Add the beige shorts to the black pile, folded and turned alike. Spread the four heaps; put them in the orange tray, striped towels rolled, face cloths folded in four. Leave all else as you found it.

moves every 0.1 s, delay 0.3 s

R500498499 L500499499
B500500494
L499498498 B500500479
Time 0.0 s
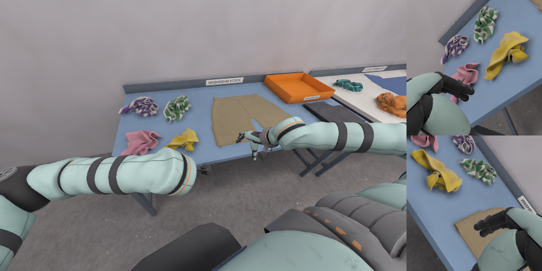C547 R546609331500600500454500589081t513490603i518589604m503590605e623544282 L479603302500600500546500411081t513510603i518411604m503410605e416570273 E473543

B500500462
B500500450
B500500445
B500500449
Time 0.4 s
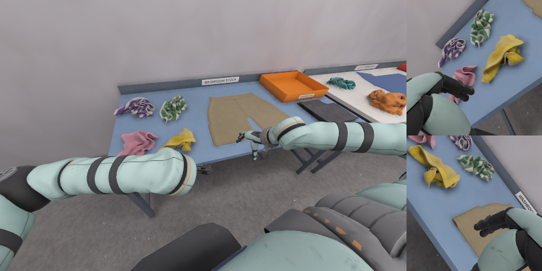C547 R546609331500600500454500589081t513490603i518589604m503590605e622544284 L479603302500600500546500411081t513510603i518411604m503410605e416570272 E473543

B500500462
B500500480
B501498495
L499499499 B503493500
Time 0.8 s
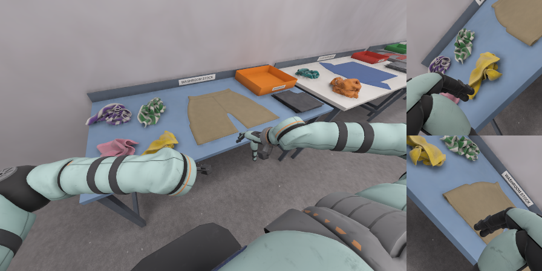C547 R546609331500600500454500589081t513490603i518589604m503590605e621544284 L479603302500600500546500411081t513510603i518411604m503410605e415570272 E473543

B505486501
R502500500 B508480500
B510474500
B513467500
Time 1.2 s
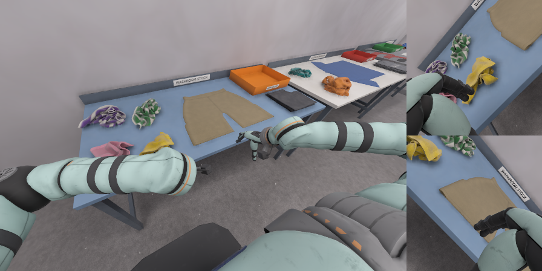C547 R546608331500600500454500589081t513490603i518589604m503590605e624544283 L479603302500600500546500411081t513510603i518411604m503410605e417570274 E473543

R501499500 B515462500
B517457499
B519452499
B520448500
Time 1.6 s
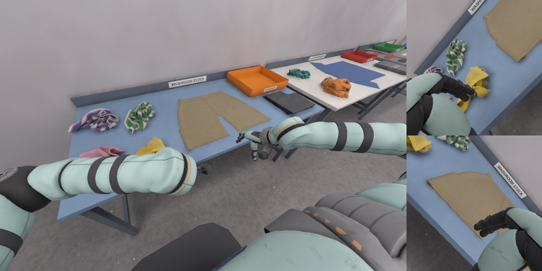C547 R546608331500600500454500589081t513490603i518589604m503590605e622544281 L479603303500600500546500411081t513510603i518411604m503410605e415571272 E473543

B521444500
B523441499
B524438499
B525436499
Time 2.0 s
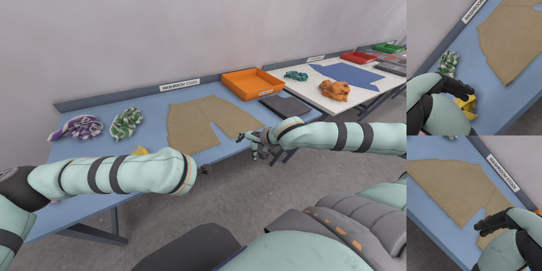C547 R546609331500600500454500589081t513490603i518589604m503590605e621544280 L479603302500600500546500411081t513510603i518411604m503410605e415570271 E473543

B526435499
B526435499
B525435499
B525435499
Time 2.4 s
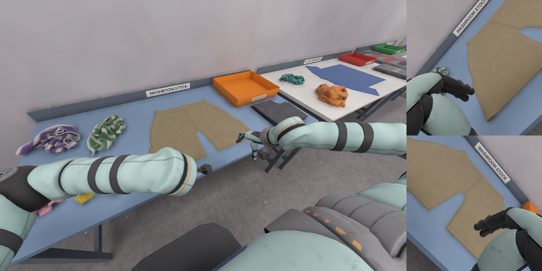C547 R546609331500600500454500589081t513490603i518589604m503590605e620544279 L479603302500600500546500411081t513510603i518411604m503410605e414570271 E473543

B525436499
B524438499
B523441499
B522444499
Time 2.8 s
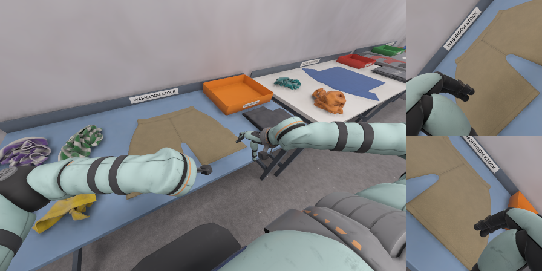C547 R546609331500600500454500589081t513490603i518589604m503590605e620544279 L479603302500600500546500411081t513510603i518411604m503410605e414570271 E473543

B520448500
B519453500
B517457499
B514462499
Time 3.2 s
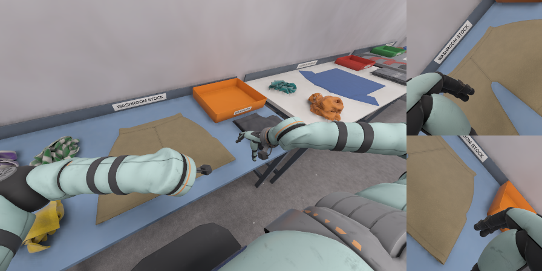C548 R546609330500600500454500589081t513490603i518589604m503590605e620544279 L478603302500600500546500411081t513510603i518411604m503410605e413570270 E473543

B512468500
B510474500
B508480500
B506486500
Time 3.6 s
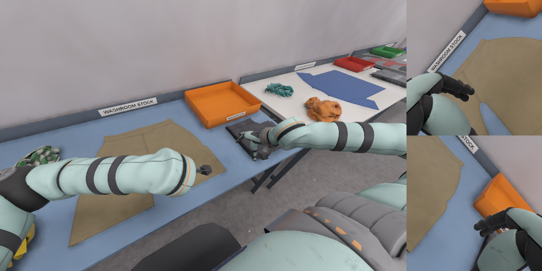C548 R546609330500600500454500589081t513490603i518589604m503590605e621544280 L478603302500600500546500411081t513510603i518411604m503410605e414570271 E473543

B503493500
hold
hold
hold
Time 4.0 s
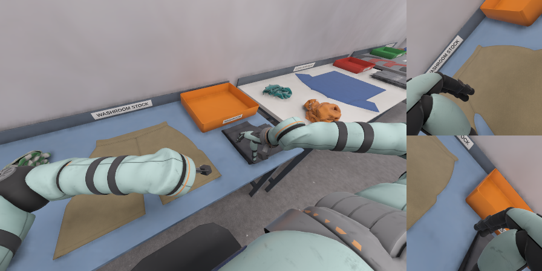C548 R545609330500600500454500589081t513490603i518589604m503590605e622544281 L478603301500600500546500411081t513510603i518411604m503410605e415570272 E473543

hold
hold
hold
hold
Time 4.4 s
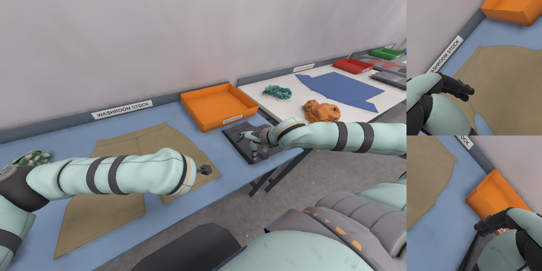C547 R546608331500600500454500589081t513490603i518589604m503590605e623544283 L479603302500600500546500411081t513510603i518411604m503410605e416570274 E473543

hold
E500501
E498511
E495523
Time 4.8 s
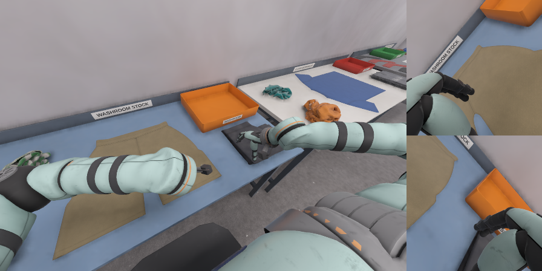C547 R546609331500600500454500589081t513490603i518589604m503590605e623544282 L479603302500600500546500411081t513510603i518411604m503410605e416570273 E473543

E494527
hold
hold
hold
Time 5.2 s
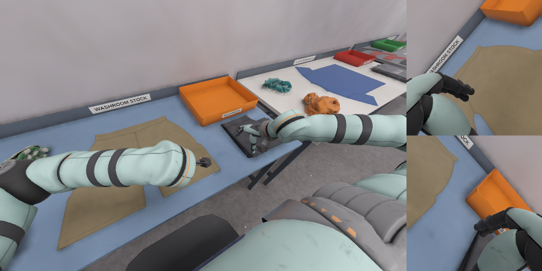C551 R545608332500600500453500588081t513490603i518589604m503590605e622543284 L478602302500600500547500412081t513510603i518411604m503410605e416569273 E472546

hold
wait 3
B500500502
B500501508
B500503518
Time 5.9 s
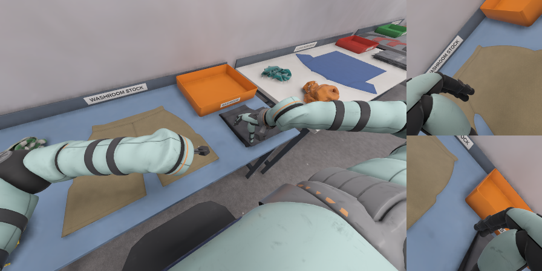C553 R544607333500600500452500588081t513490603i518589604m503590605e621542286 L477601303500600500548500412081t513510603i518411604m503410605e415568273 E471549

B500505530
B500507540
B500508549
B500509558
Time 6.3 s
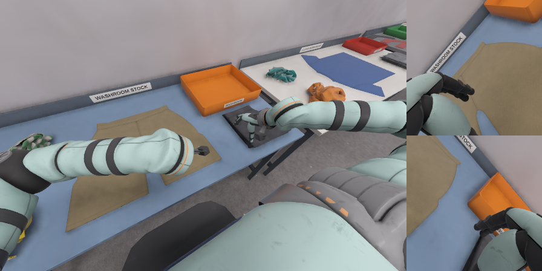C553 R543607333500600500452500588081t513490603i518589604m503590605e622542285 L477601303500600500548500412081t513510603i518411604m503410605e415568274 E471549

B500510565
B500511570
B500512574
B500513576
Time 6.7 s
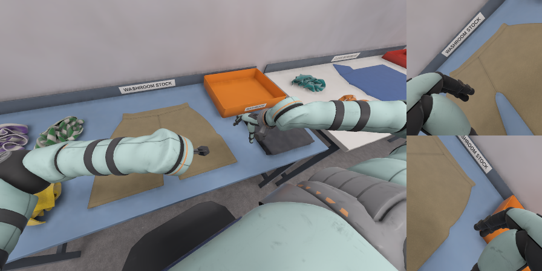C553 R543607333500600500452500588081t513490603i518589604m503590605e623542283 L477601303500600500548500412081t513510603i518411604m503410605e417568275 E471549

B500513577
B500512576
B500511572
B500511568
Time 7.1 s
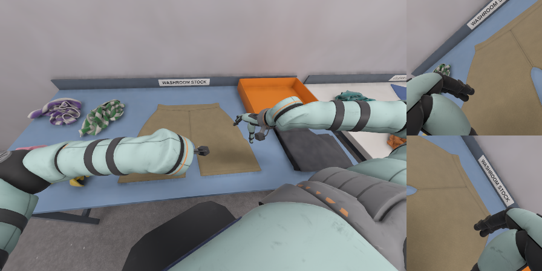C553 R543607333500600500452500588081t513490603i518589604m503590605e624542283 L477601303500600500548500412081t513510603i518411604m503410605e417568275 E471549

B500510562
B500509555
B500508547
B500506537
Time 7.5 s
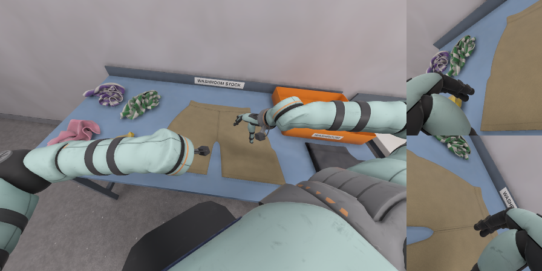C553 R544607333500600500452500588081t513490603i518589604m503590605e624542283 L477601303500600500548500412081t513510603i518411604m503410605e417568275 E471549

B500504527
B500503516
hold
hold
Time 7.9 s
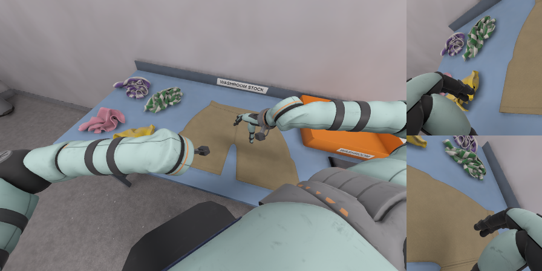C553 R544606333500600500452500588081t513490603i518589604m503590605e623542285 L477601303500600500548500412081t513510603i518411604m503410605e417568274 E472549

B500500500
L499498500501500500500
L499497503503500500500
L499496509506501500500
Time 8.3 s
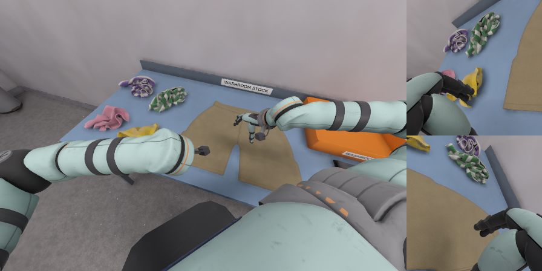C553 R544607333500600500452500588081t513490603i518589604m503590605e621542286 L477601303500600500548500412081t513510603i518411604m503410605e415568273 E471549

L500494516510502500500e499501499
L500491522514502500500e498499499
L501487527518503499500e497501499
L503483531522505499500e496502498
